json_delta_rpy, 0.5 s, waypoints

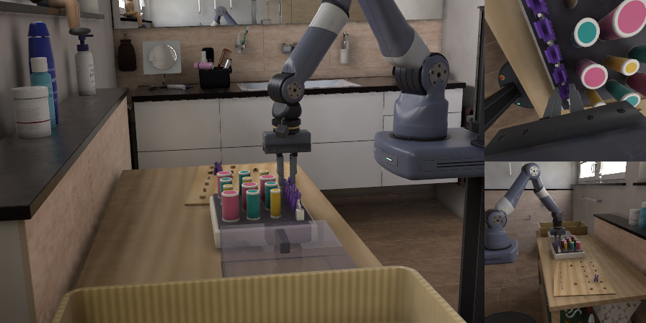R 462 167 879, 0 0 -100, 100 0 0, 17. Base. Camera 703 1532 1256, -9 -97 -23, -99 10 -3

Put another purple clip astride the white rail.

{"arm": {"position": {"x": 0.0, "y": -0.3, "z": -0.7}, "grip": 0.25}, "base": {"forward": -0.1, "left": 0.1, "turn_left": 0.0}}
